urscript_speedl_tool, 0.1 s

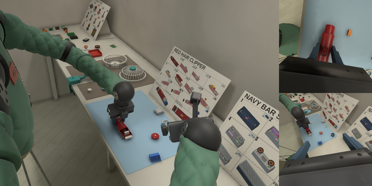R 146 485 592, 1 52 85, 98 -15 8, 110. L -79 751 930, -15 95 28, 88 0 47, 37. Camera 785, 1 54 84, 100 -3 0

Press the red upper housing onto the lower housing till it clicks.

speedl(in_tool([0.000, 0.000, 0.000, 0.00, 0.00, 0.00]), a=5) # right
rq_move(0) # right
speedl(in_tool([-0.006, 0.000, 0.019, 0.00, 0.00, 0.00]), a=5) # left
rq_move(192) # left
